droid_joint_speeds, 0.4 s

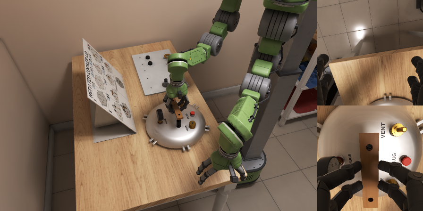R joints -45 14 44 51 125 141 -15, 435 162 900, 0 0 -100, -99 -11 0, 22, tips 18 -19 146, 18 19 146, -18 19 146, -18 -19 146. L joints 52 -7 77 41 123 145 -115, 356 552 938, 0 -1 -100, 100 -8 0, 126, tips 18 74 147, 18 -74 147, -18 -74 147, -18 74 147. Torso joints 719. Base. Camera 613 937 1730, -8 -69 -72, -99 15 -3

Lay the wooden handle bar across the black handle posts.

[0.00, 0.01, -0.08, 0.02, 0.06, -0.08, 0.06, 0.94, 0.000, 0.000, 0.000, 0.000, 0.000, 0.000, 0.000, 0.000, 0.000, 0.000, 0.000, 0.000, 0.00, 0.00, 0.00, 0.00, 0.00, 0.00, 0.00, 0.00, 0.000, 0.000, 0.000, 0.000, 0.000, 0.000, 0.000, 0.000, 0.000, 0.000, 0.000, 0.000, 0.000, 0.000, 0.000, 0.000]
